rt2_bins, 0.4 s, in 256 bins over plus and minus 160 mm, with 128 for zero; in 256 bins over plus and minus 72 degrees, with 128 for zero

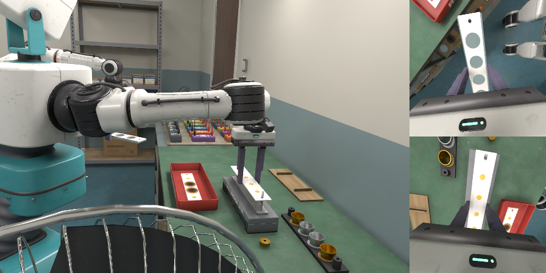R 471 -460 101, 0 0 -100, -61 80 0, 47. L 453 88 160, 0 0 -100, -100 0 0, 55. Base. Camera -418 -729 483, 87 42 -26, 45 -89 5

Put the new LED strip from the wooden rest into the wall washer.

0 128 128 107 128 128 128 173 128 128 128 128 128 128 157 128 128 128
